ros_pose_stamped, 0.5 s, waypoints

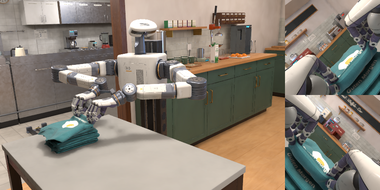R 573 -85 906, 52 -11 -85, 85 -2 52, 1, tips 16 38 124, 21 53 126, 3 54 125, -12 47 121, -28 49 109. L 625 37 906, 43 -30 -85, -59 62 -52, 2, tips 17 -37 124, 22 -53 127, 5 -54 126, -13 -47 122, -28 -49 109. Base. Camera 1559 809 1313, -86 -46 -24, -46 89 -4
right_pose: {position: {x: 0.5734, y: -0.0848, z: 0.9056}, orientation: {x: 0.698, y: 0.661, z: 0.155, w: 0.229}}
right_gripper: {position: 0.0009}
right_thumb: {thumb_x: 0.0156, thumb_y: 0.0377, thumb_z: 0.1244}
right_index: {index_x: 0.0213, index_y: 0.0528, index_z: 0.1264}
right_middle: {middle_x: 0.0029, middle_y: 0.0544, middle_z: 0.1248}
right_ring: {ring_x: -0.0125, ring_y: 0.0469, ring_z: 0.1213}
right_little: {little_x: -0.0275, little_y: 0.0489, little_z: 0.1095}
left_pose: {position: {x: 0.6252, y: 0.0366, z: 0.9057}, orientation: {x: -0.372, y: 0.887, z: -0.231, w: 0.146}}
left_gripper: {position: 0.0017}
left_thumb: {thumb_x: 0.0165, thumb_y: -0.0370, thumb_z: 0.1243}
left_index: {index_x: 0.0224, index_y: -0.0532, index_z: 0.1265}
left_middle: {middle_x: 0.0054, middle_y: -0.0544, middle_z: 0.1259}
left_ring: {ring_x: -0.0126, ring_y: -0.0471, ring_z: 0.1219}
left_little: {little_x: -0.0280, little_y: -0.0486, little_z: 0.1093}
base: {forward: 0.0000, left: 0.0000, turn_left: 0.000}

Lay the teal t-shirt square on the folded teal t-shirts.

right_pose: {position: {x: 0.5577, y: -0.0777, z: 0.8906}, orientation: {x: 0.701, y: 0.663, z: 0.147, w: 0.216}}
right_gripper: {position: 0.0000}
right_thumb: {thumb_x: 0.0214, thumb_y: 0.0804, thumb_z: 0.0993}
right_index: {index_x: 0.0177, index_y: 0.0247, index_z: 0.1116}
right_middle: {middle_x: 0.0044, middle_y: 0.0452, middle_z: 0.1199}
right_ring: {ring_x: -0.0124, ring_y: 0.0472, ring_z: 0.1212}
right_little: {little_x: -0.0277, little_y: 0.0494, little_z: 0.1091}
left_pose: {position: {x: 0.6106, y: 0.0438, z: 0.8914}, orientation: {x: -0.375, y: 0.890, z: -0.221, w: 0.136}}
left_gripper: {position: 0.0000}
left_thumb: {thumb_x: 0.0214, thumb_y: -0.0788, thumb_z: 0.0998}
left_index: {index_x: 0.0174, index_y: -0.0244, index_z: 0.1118}
left_middle: {middle_x: 0.0050, middle_y: -0.0412, middle_z: 0.1187}
left_ring: {ring_x: -0.0125, ring_y: -0.0472, ring_z: 0.1218}
left_little: {little_x: -0.0279, little_y: -0.0494, little_z: 0.1092}
